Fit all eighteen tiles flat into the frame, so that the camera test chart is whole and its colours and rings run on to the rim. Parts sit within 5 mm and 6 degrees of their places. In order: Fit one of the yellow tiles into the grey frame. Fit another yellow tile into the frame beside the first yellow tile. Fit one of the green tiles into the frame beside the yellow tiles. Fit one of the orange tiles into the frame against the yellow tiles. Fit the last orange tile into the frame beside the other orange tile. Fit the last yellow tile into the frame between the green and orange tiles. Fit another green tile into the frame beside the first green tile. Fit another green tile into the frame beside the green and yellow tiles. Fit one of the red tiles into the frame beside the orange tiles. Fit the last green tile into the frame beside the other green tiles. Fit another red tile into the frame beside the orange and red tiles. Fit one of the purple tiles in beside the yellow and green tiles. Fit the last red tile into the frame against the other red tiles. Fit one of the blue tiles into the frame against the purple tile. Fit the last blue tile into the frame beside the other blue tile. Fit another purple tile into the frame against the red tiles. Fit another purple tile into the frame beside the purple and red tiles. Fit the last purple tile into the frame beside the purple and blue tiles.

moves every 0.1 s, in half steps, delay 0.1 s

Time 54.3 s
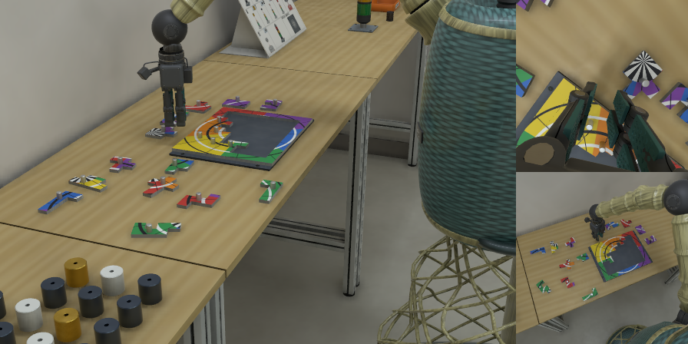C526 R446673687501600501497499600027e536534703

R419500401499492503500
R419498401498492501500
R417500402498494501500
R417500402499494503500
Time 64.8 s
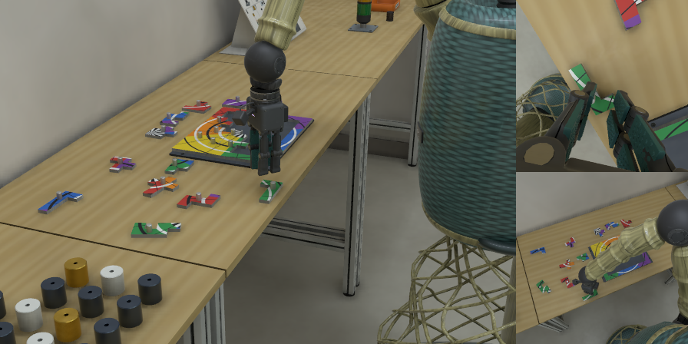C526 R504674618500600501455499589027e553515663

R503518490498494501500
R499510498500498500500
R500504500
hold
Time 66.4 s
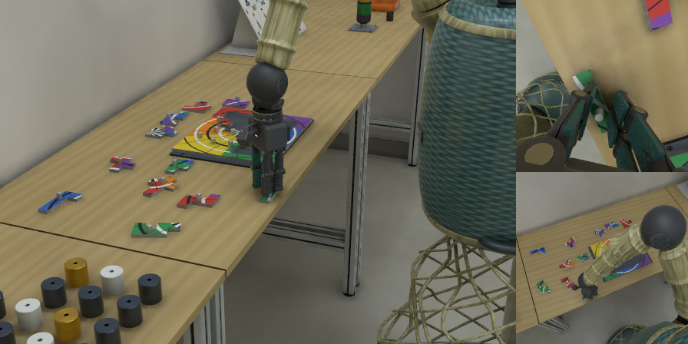C526 R505683616500600500451500587019e546520657

hold
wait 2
R500466500
R499436503500502500500
R498438513498512501500
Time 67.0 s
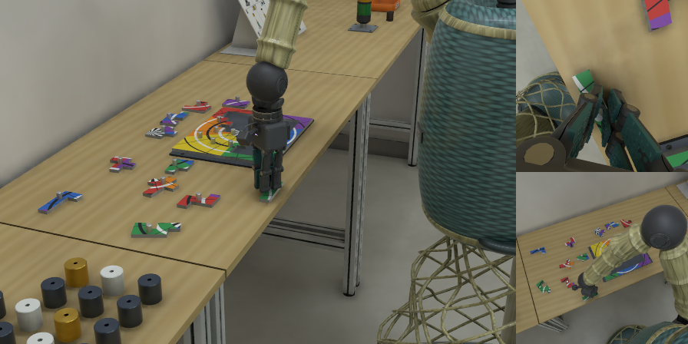C526 R505681615500600500451500587011e547519658

R496460527500524500500
R489484548499544498500
R487494566500560500500e519490512
R485498579500570500500
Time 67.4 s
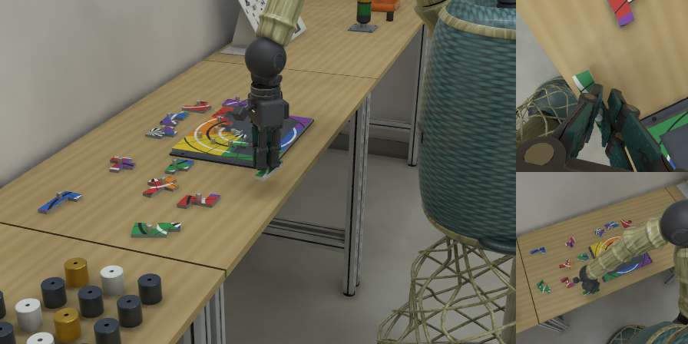C526 R504671622500600500469500595011e555513664

R485500586502576499500
R483500586502580499500
R483498586503580501500
R484498588503580501500
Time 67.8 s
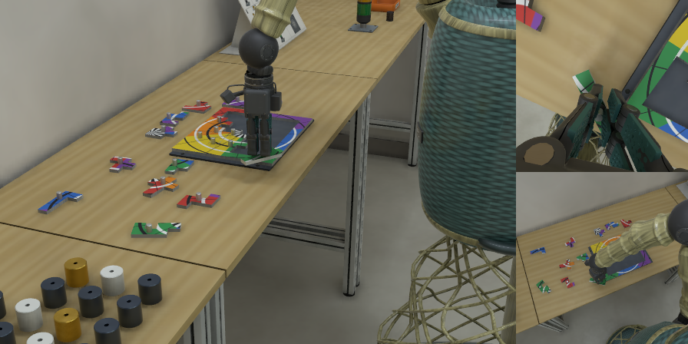C526 R501671640500600499525501597011e559511666

R485500586502578499500
R484500577502570499500
R486500564502558499500
R492508545503542501500
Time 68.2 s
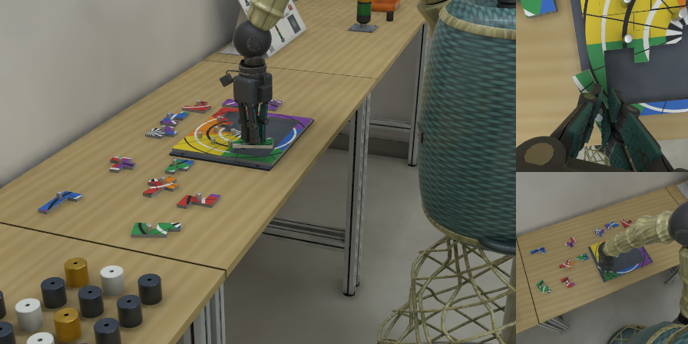C526 R498671658500600499574500567011e560511665

R496518531503528501500
R498528518500516500500
R498532507500506500500
R501526502
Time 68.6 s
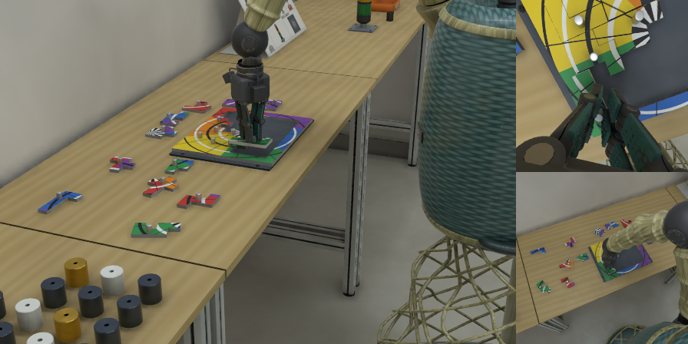C526 R496675666500600500588500548011e556513664

R502514499
R499504498
hold
hold
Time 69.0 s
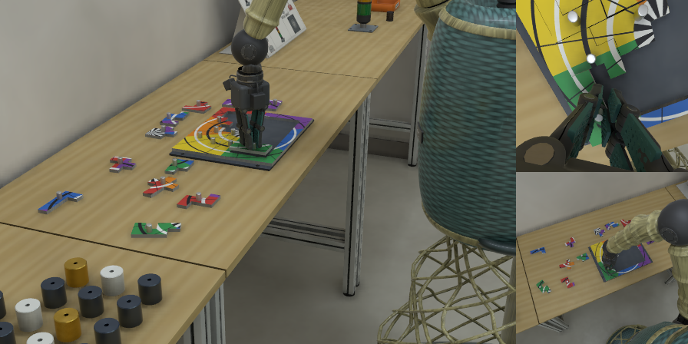C526 R496679666500600500588500548011e553515664

hold
hold
R503502497
R504504494
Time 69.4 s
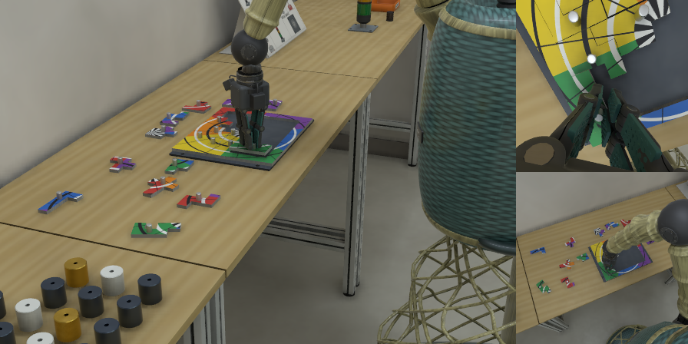C526 R496679666500600500588500548011e553515664

hold
R499502498
R500504500
R500508500
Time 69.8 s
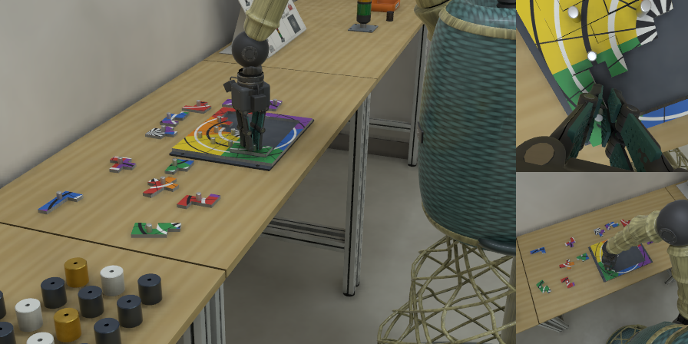C526 R497680665500600500588500548011e552515663

R501510497
R501510497500502500500
R499506498
hold
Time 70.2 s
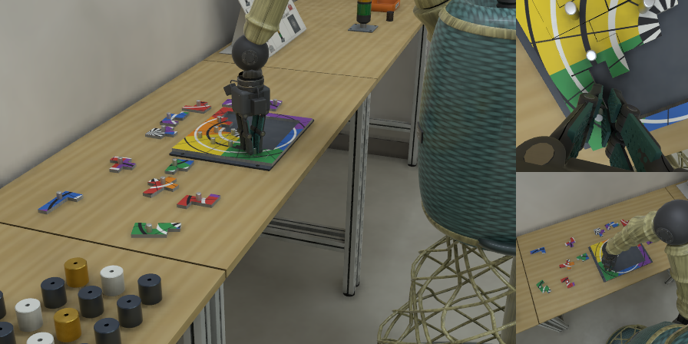C526 R497682665500600500588500547011e551516663

hold
R500500500500500500510
R500500500500500500507
hold
hold
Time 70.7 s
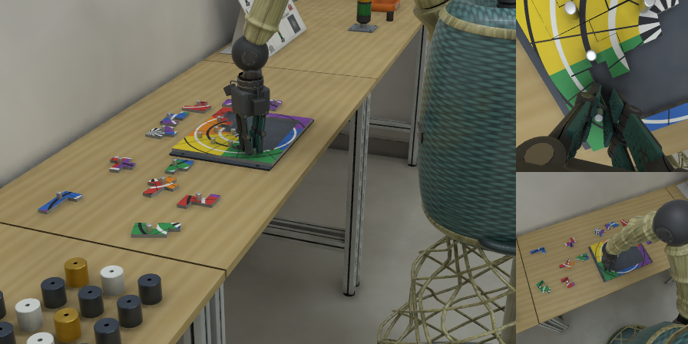C526 R497682665500600500588500547020e550517663

hold
hold
R502472499e524484509
R499448496500500500509
R492452482
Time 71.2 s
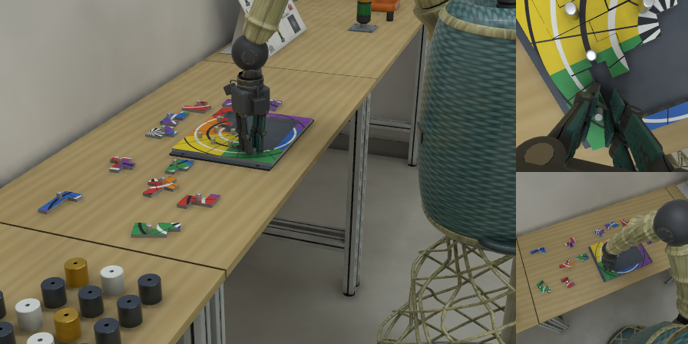C526 R496680665500600500588500547018e552515664

R479472463
R461490435
R449498412
R441500396
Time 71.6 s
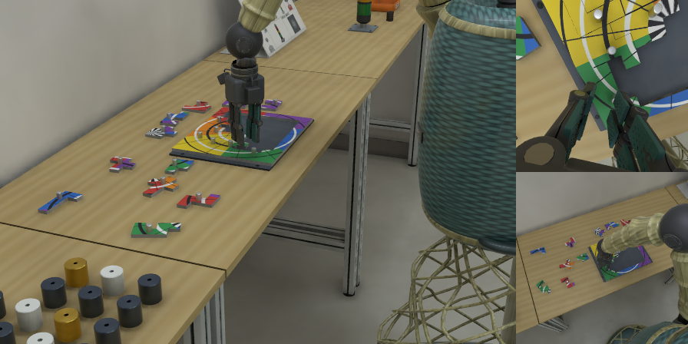C526 R492673657500600500588500547027e556513658

R434500387
R431500386
R432502384498498501500e470534445
R432502384e464536468
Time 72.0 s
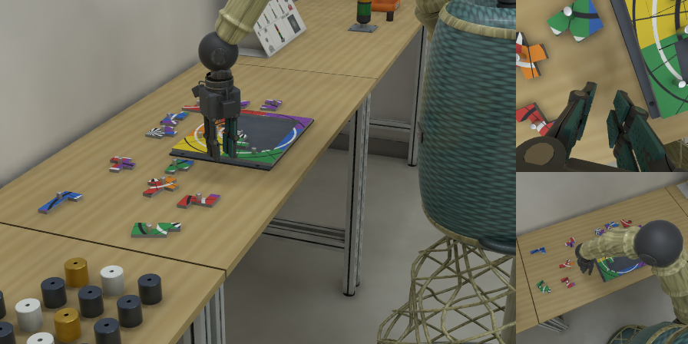C526 R478672634501600501588499547027e550519642

R433502386e456538488
R433500386e448540497
R433500386e444546498
R432500384e444552496
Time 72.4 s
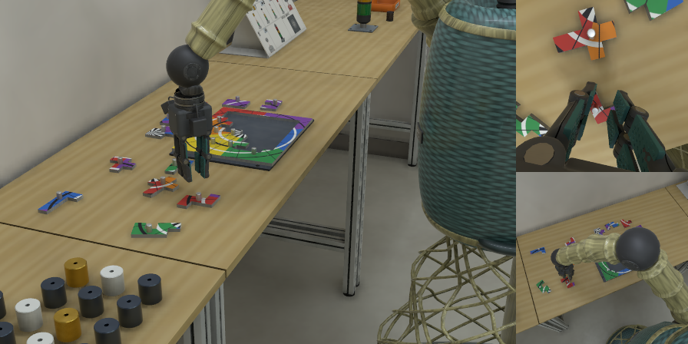C526 R465673612501600501588499548027e541528636

R436502387e443558494
R442502399e446558497
R450502416e451554500
R464506438e458546502
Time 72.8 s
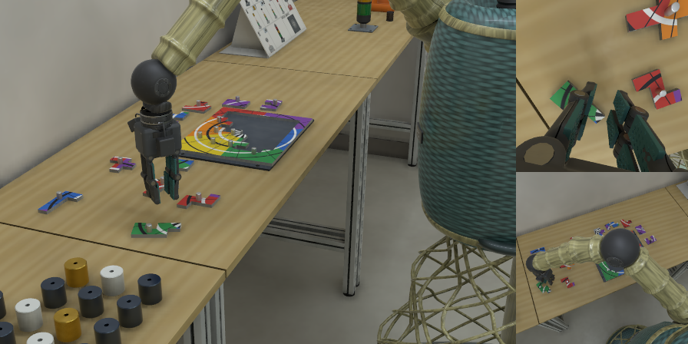C526 R449673585500600501588499547027e529540634

R476514460
R487520479
R494520489
R499512498498500501500
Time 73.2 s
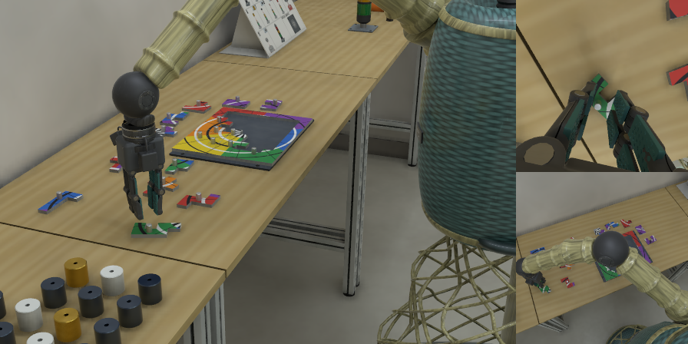C526 R444675575500600501588499547027e523549632

hold
hold
hold
R502510499e492506507
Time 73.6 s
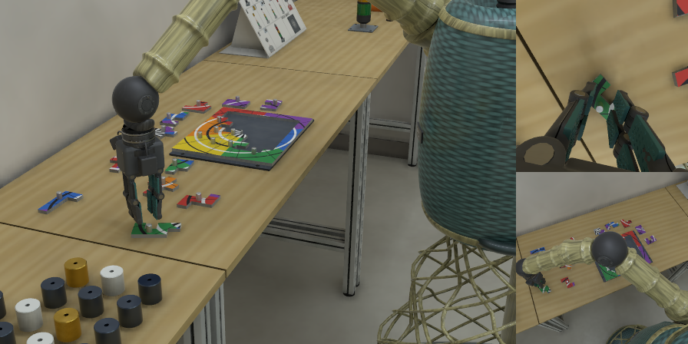C526 R443677574500600500588500547027e522549632

R502522499e486514513
R502528499e483518512
R500524500e487516511
R500516500
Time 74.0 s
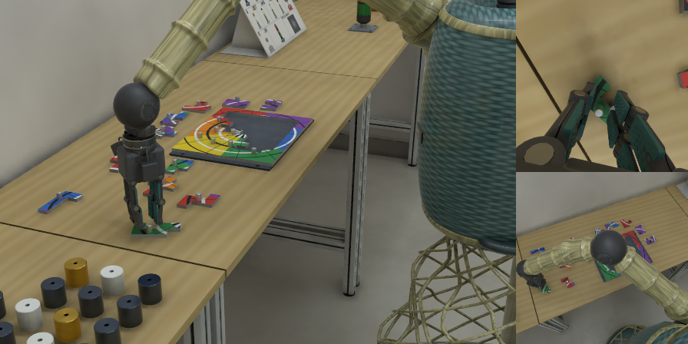C526 R443680574500600500588500547027e519552634

hold
hold
R502500499500500500480
hold
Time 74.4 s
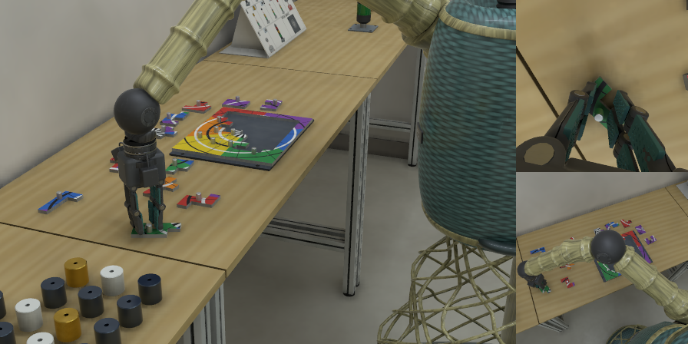C526 R443683574500600500588500547027e518553635

R500500500
hold
hold
hold
R500466500
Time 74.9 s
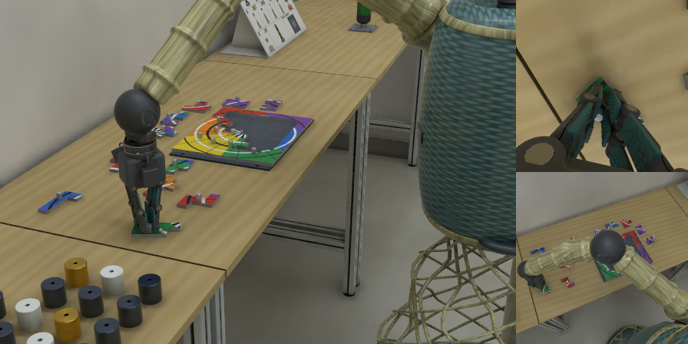C526 R443683574500600500588500547011e518553635

R501434502500498500500
R510436516500494500500
R521464535500488500500e512466542
R530486562500478500500e510466566
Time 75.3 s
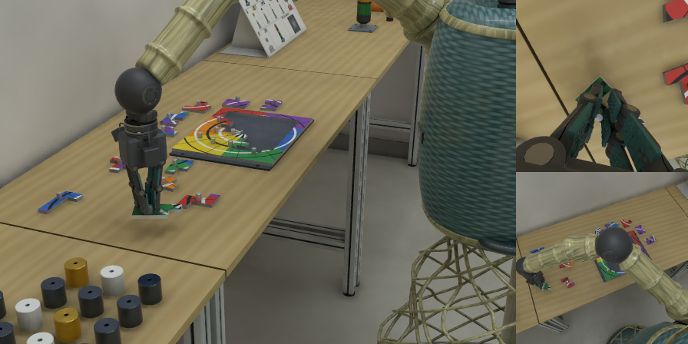C526 R445672577499600500586500550011e522547637

R541494588499470498500
R552498603499466498500
R554498608500464500500
R555500610502462499500e523468602
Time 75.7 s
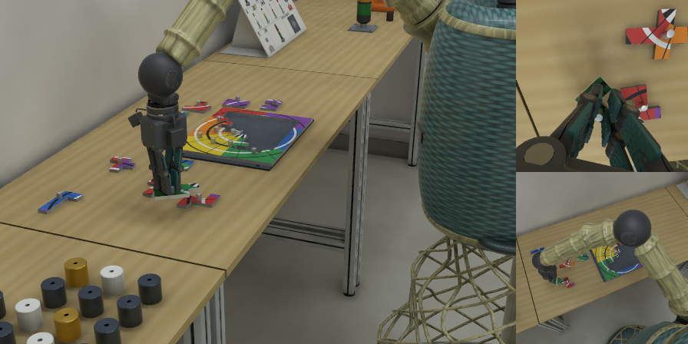C526 R454671596499600499573501569011e525539654

R555498612501462497500e523474610
R556500614501462497500e529478609
R555498612502462499500e532482605
R555498610502460499500
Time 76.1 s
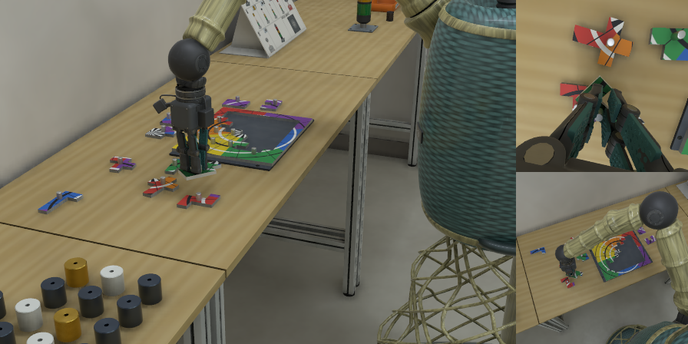C526 R466671620499600499550501587011e531533677

R555498612502460499500
R556500614501462497500e545496612
R554500613502462499500e548502615
R554500613502462499500
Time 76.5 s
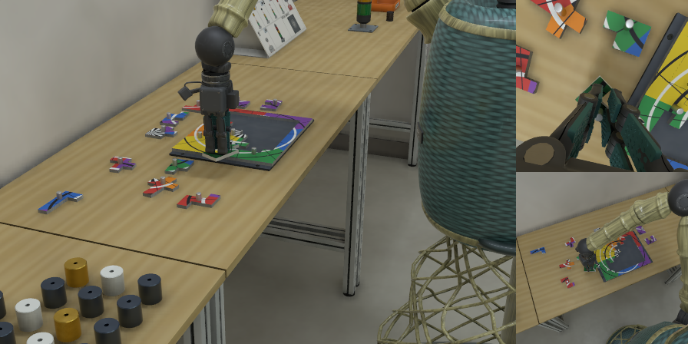C526 R479671645500600499522501597011e540530701

R553498611502462499500
R549498599502466499500e558512601
R541500583502472499500
R529510560501478497500
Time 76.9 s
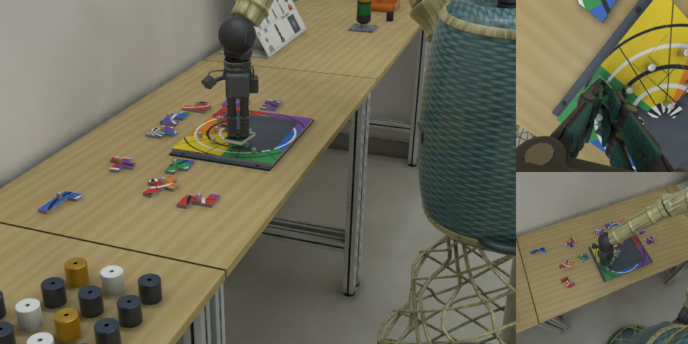C526 R490671667499600499496501600011e553531725

R520518540502486499500
R510528522502492499500
R503532509
R499526504
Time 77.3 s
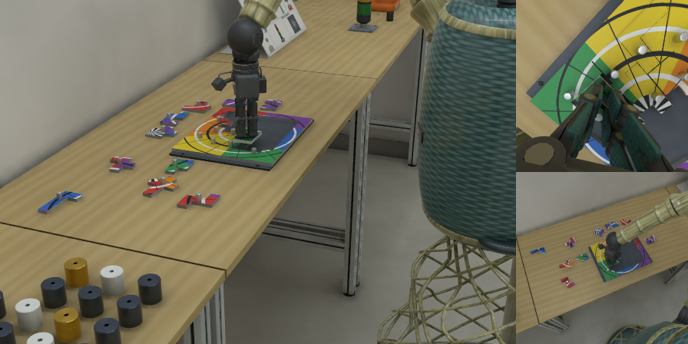C526 R493676675500600499486501599011e557534734

R500514500e491506499
Re496504501
hold
hold
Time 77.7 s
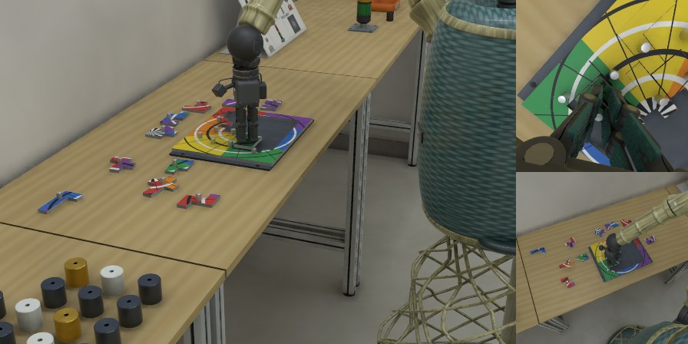C526 R494679675500600500486500599011e555535733

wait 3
R500502500
R498504501
R498506501
R500508500
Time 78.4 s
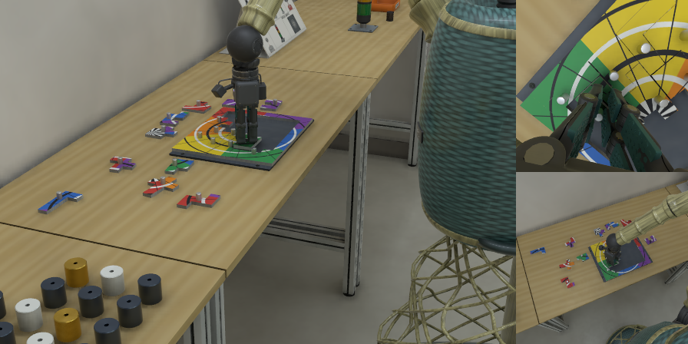C526 R493679675500600500486500599011e555536733

R500510500
R500510500
R500508500
hold
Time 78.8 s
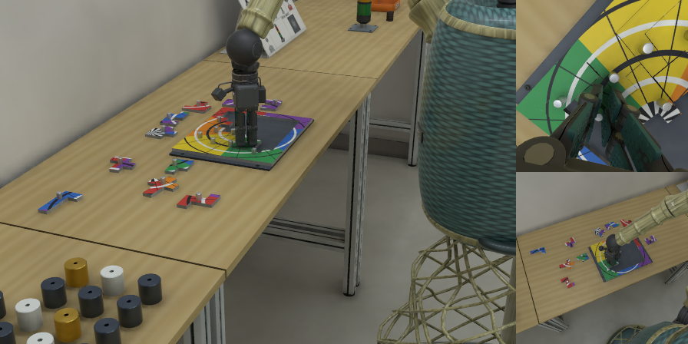C526 R493682675500600500486500599011e553536732

hold
R500500500500500500510
R500500500500500500507
hold
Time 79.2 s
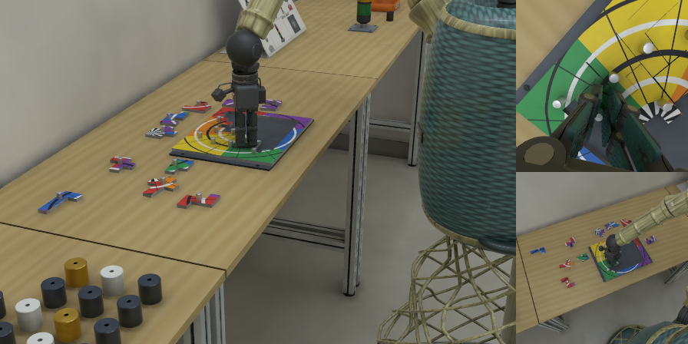C526 R493682675500600500486500599017e553536732

hold
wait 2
R499472498
R497448497500502500509e532486514
R489452487500504500500e518488502
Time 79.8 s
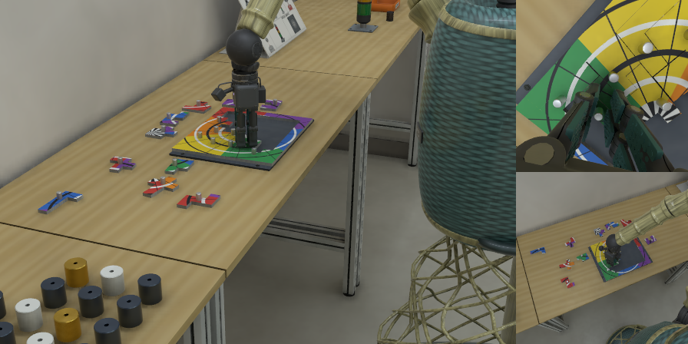C526 R493680675500600500486500599018e554536732

R474472473500508500500e491494480
R448490452502514499500e461498454
R430498433502518499500
R421500424500522500500
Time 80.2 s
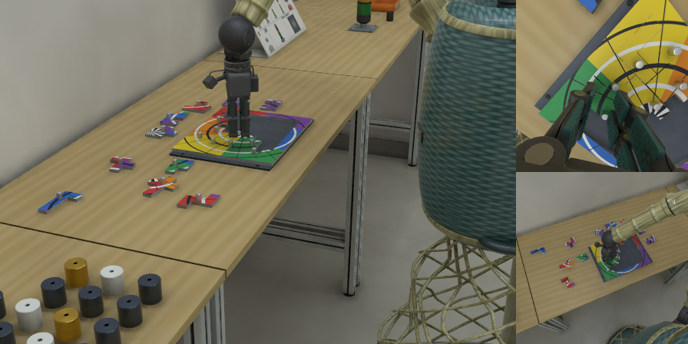C526 R489673671500600500491500600027e553534729

R416500417498524501500e431512422
R413500414498526501500e432518420
R412500416501526502500e436520418
R412500416501526502500e440524417
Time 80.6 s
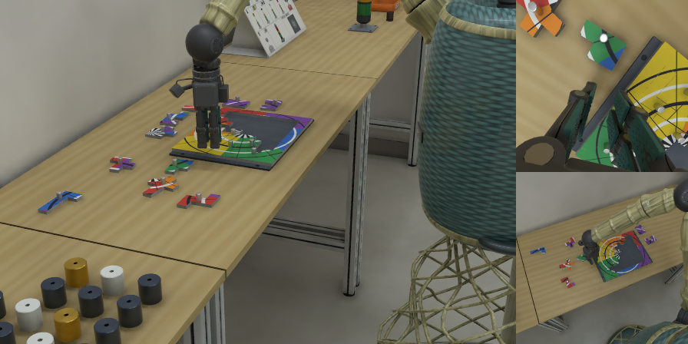C526 R469672652501600500510500599027e538536711

R414500415499524503500
R421500426498522501500
R434502438498518501500
R453508455499514503500
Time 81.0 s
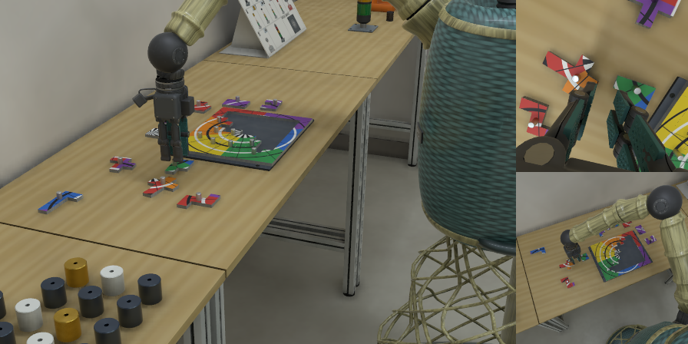C526 R451672635501600500528499596027e526542693

R469514471499510503500
R482516485
R492518494501502502500e487514494
R497512499e494508500
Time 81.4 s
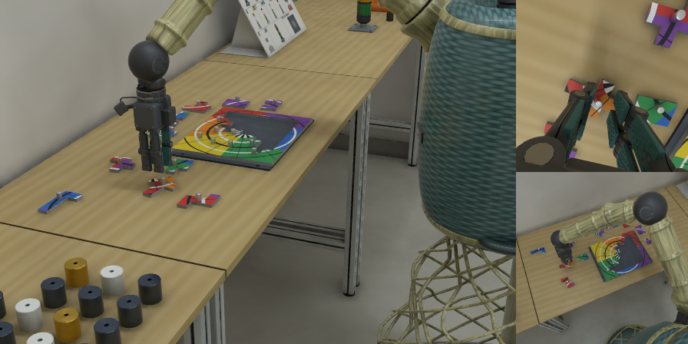C526 R443675627501600500535500594027e520546685

Re498502501
R502500499
hold
hold
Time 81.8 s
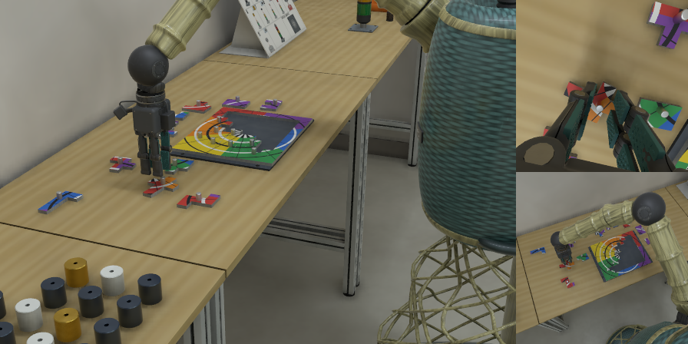C526 R443677627500600500536500593027e519547685

hold
R500510500
R500522500
R500528500
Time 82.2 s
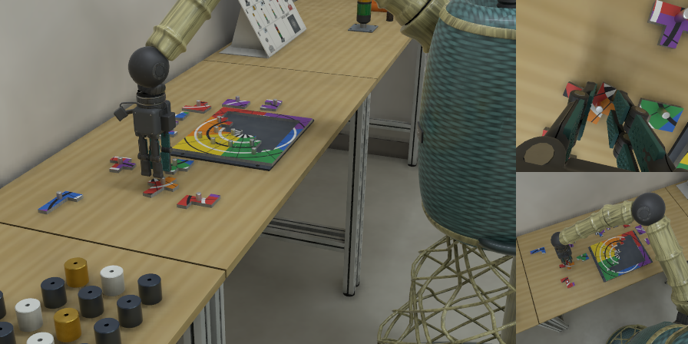C526 R443678627500600500536500593027e519548685

R500524500
R500516500
R500506500
hold
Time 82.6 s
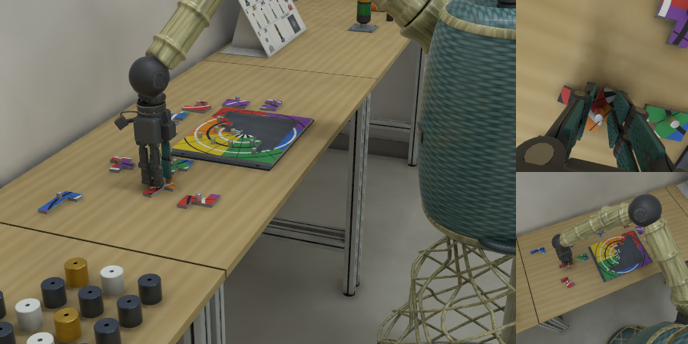C526 R442683627500600500536500593027e517550684

R500500500500500500480
R500500500
hold
hold
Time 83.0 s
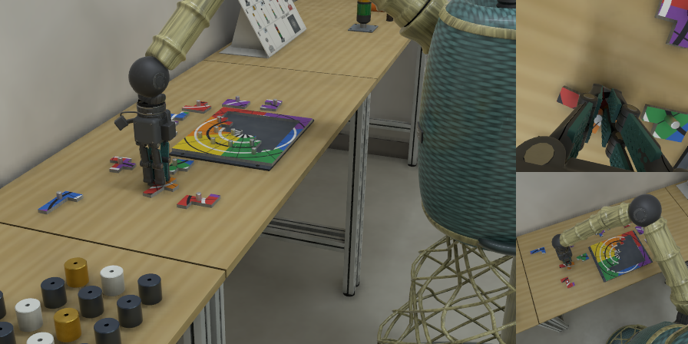C526 R442683627500600500536500593011e517550684

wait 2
R500466500
R503434501500498500500
R507436508500488500500e525474529
R513462519500476500500
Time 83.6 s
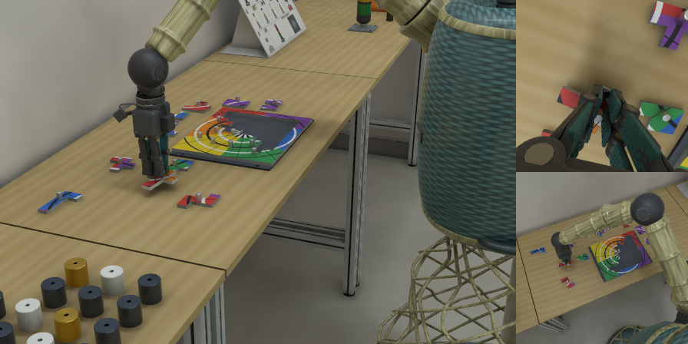C526 R442676628500600500535500594011e520546685

R519486536499458498500
R528496550499442498500
R535498558500430500500e519514591
R536498562500424500500e522518596
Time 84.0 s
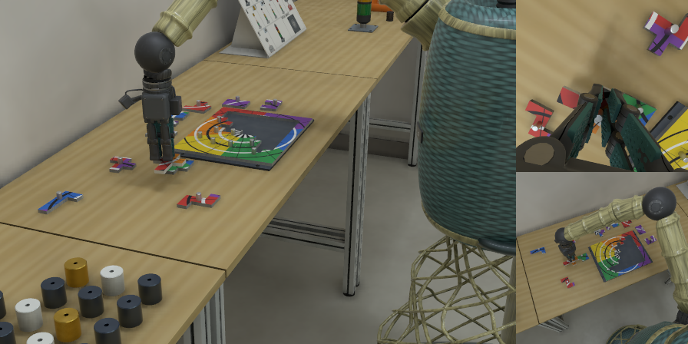C526 R446671633500600500512500599011e524545697

R537500564500422500500e526520595
R537500564500424500500e527522592
R537500564500424500500e531524589
R537500564500422500500e532526588
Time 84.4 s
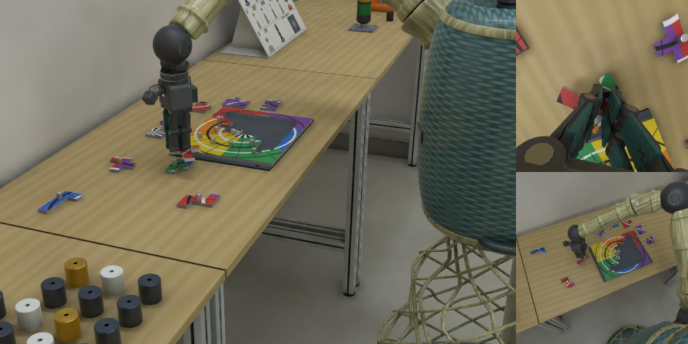C526 R454671647500600500456500590011e529549718

R537500564500424500500e536528585
R537498564500424500500e539528582
R537498564502422499500e543530581
R536498562502424499500e543532576
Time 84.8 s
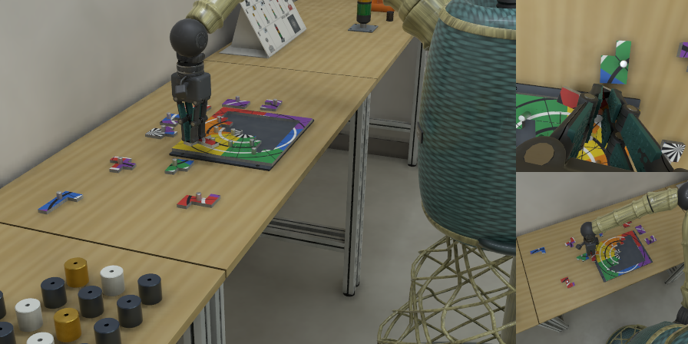C526 R463671663500600499410500545011e538555737

R536500562500424500500e546534573
R537500564500424500500e550534572
R537500564500422500500e551536569
R537500564500422500500e553536567
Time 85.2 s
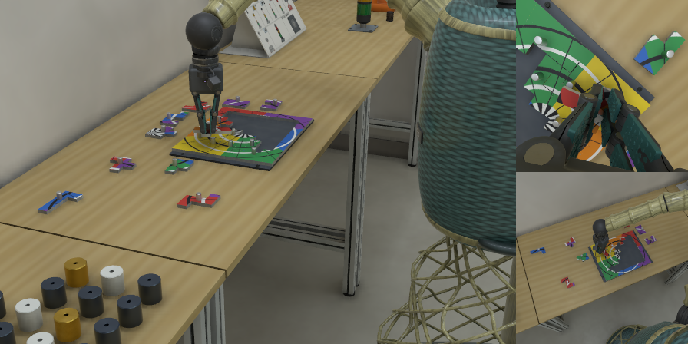C526 R471671677500600500401500488011e548563754

R537500564500422500500e556538563
R536500562503422501500e559538562
R536500562503424501500e559540556
R535498560500424500500e561540553
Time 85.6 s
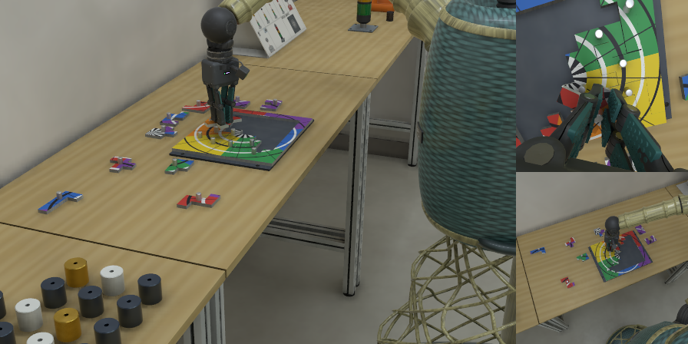C526 R479671691500600500424499435011e561571768

R532498555500432500500e556538546
R527500548502442499500e546532535
R520510533502456499500
R513516521502472499500
